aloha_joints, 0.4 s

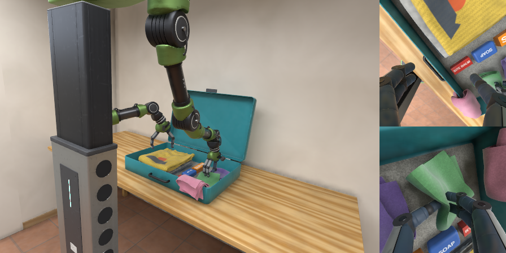R joints -4 20 52 -10 -59 -161, 524 -202 75, -42 1 -91, -88 22 41, 5, tips 0 -10 142, 12 12 145, -12 12 145. L joints -24 -14 116 13 -63 159, 399 57 224, 0 0 -100, 73 -68 0, 99, tips 0 59 146, 12 -57 146, -12 -57 146. Torso joints 828. Base. Camera -536 -746 636, 81 54 -23, 56 -83 6
[-0.413, -0.248, 2.019, 0.235, -1.107, 2.776, 0.79, 0.000, 0.059, 0.146, 0.012, -0.057, 0.146, -0.012, -0.057, 0.146, -0.070, 0.342, 0.914, -0.179, -1.022, -2.807, 0.04, 0.000, -0.010, 0.142, 0.012, 0.012, 0.145, -0.012, 0.012, 0.145, 0.828, 0.000, 0.000, 0.000]

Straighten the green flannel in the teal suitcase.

[-0.414, -0.248, 2.019, 0.235, -1.107, 2.776, 0.79, 0.000, 0.059, 0.146, 0.012, -0.058, 0.146, -0.012, -0.058, 0.146, -0.078, 0.384, 0.782, -0.232, -0.851, -2.730, 0.00, 0.000, 0.014, 0.129, 0.012, -0.009, 0.135, -0.012, -0.008, 0.136, 0.828, 0.000, 0.000, 0.000]
